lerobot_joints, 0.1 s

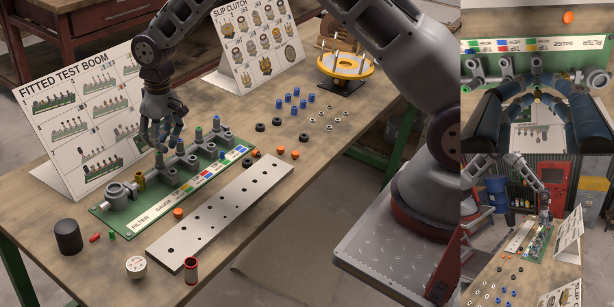R joints -13 48 91 0 42 -77, 833 137 928, -1 0 -100, 1 100 0, 7, tips 18 -12 146, 18 11 146, -18 12 147, -18 -12 147. Torso joints 504. Base. Camera 162 734 1576, 48 -63 -61, -78 -63 3
{"j1.pos": -12.7, "j2.pos": 48.3, "j3.pos": 90.6, "j4.pos": 0.3, "j5.pos": 41.6, "j6.pos": -77.0, "grip.pos": 5, "thumb_x.pos": 18.4, "thumb_y.pos": -11.6, "thumb_z.pos": 146.5, "index_x.pos": 18.4, "index_y.pos": 11.1, "index_z.pos": 146.3, "middle_x.pos": -18.4, "middle_y.pos": 12.2, "middle_z.pos": 146.7, "ring_x.pos": -18.4, "ring_y.pos": -12.1, "ring_z.pos": 146.7, "t1.pos": 503.8, "forward.pos": 0.0, "left.pos": 0.0, "turn_left.pos": 0.0}

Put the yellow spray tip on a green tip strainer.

{"j1.pos": -12.7, "j2.pos": 48.5, "j3.pos": 90.8, "j4.pos": 0.3, "j5.pos": 41.2, "j6.pos": -77.0, "grip.pos": 5, "thumb_x.pos": 18.4, "thumb_y.pos": -12.0, "thumb_z.pos": 146.5, "index_x.pos": 18.4, "index_y.pos": 11.1, "index_z.pos": 146.3, "middle_x.pos": -18.4, "middle_y.pos": 6.2, "middle_z.pos": 144.7, "ring_x.pos": -18.4, "ring_y.pos": -7.2, "ring_z.pos": 144.8, "t1.pos": 503.8, "forward.pos": 0.0, "left.pos": -0.1, "turn_left.pos": 0.0}
